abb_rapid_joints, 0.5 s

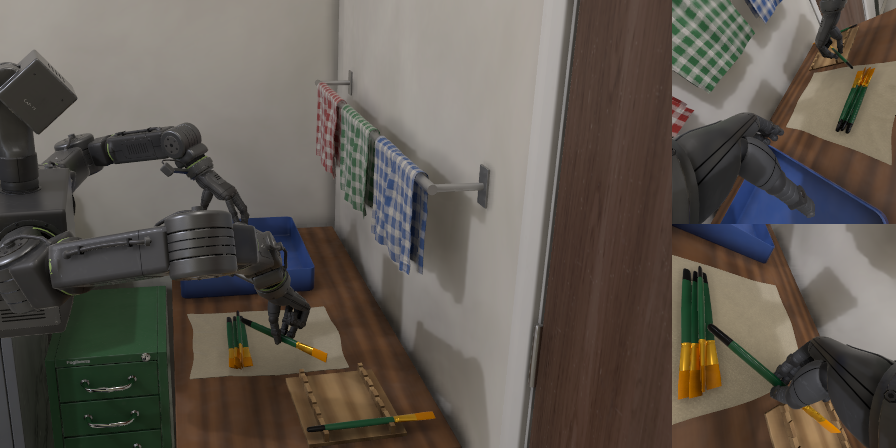R joints 113 37 -124 114 76 -45 49, 493 -90 74, -12 -10 -99, 82 55 -15, 3, tips 13 29 105, 20 45 106, 6 45 105, -8 35 49, -17 34 44. L joints 76 83 -61 127 92 -67 10, 430 270 182, 0 0 -100, -82 57 0, 81, tips 13 10 103, 18 -89 104, 3 -90 105, -11 -90 102, -24 -88 86. Torso joints 612. Base. Camera 205 -1436 781, 26 91 -33, 96 -27 2
T_ROB_R: MoveAbsJ [113.3,37.0,-123.7,113.5,76.5,-44.8,48.5], vmax, fine, tool0;
T_ROB_R: g_MoveTo 3.4;
T_ROB_R: Set_thumb [12.6,29.0,104.6];
T_ROB_R: Set_index [19.9,44.9,105.8];
T_ROB_R: Set_middle [5.9,45.1,105.2];
T_ROB_R: Set_ring [-8.2,35.4,48.8];
T_ROB_R: Set_little [-17.5,34.0,44.3];
T_ROB_L: MoveAbsJ [75.6,83.3,-60.6,127.0,91.8,-66.6,9.8], vmax, fine, tool0;
T_ROB_L: g_MoveTo 80.6;
T_ROB_L: Set_thumb [12.6,10.3,103.3];
T_ROB_L: Set_index [17.7,-89.0,104.3];
T_ROB_L: Set_middle [3.4,-89.5,105.3];
T_ROB_L: Set_ring [-10.6,-90.1,102.1];
T_ROB_L: Set_little [-23.7,-87.9,85.8];
Set_torso [611.6];
Set_base [0.0,0.0,0.0];

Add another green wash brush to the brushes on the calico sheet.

T_ROB_R: MoveAbsJ [110.8,24.3,-119.1,119.0,64.3,-60.2,90.1], vmax, fine, tool0;
T_ROB_R: g_MoveTo 0.0;
T_ROB_R: Set_thumb [13.6,36.0,102.6];
T_ROB_R: Set_index [19.9,41.9,103.8];
T_ROB_R: Set_middle [5.3,40.4,102.8];
T_ROB_R: Set_ring [-8.5,34.8,49.4];
T_ROB_R: Set_little [-17.0,34.0,44.3];
T_ROB_L: MoveAbsJ [75.5,83.3,-60.6,127.0,91.8,-66.5,9.8], vmax, fine, tool0;
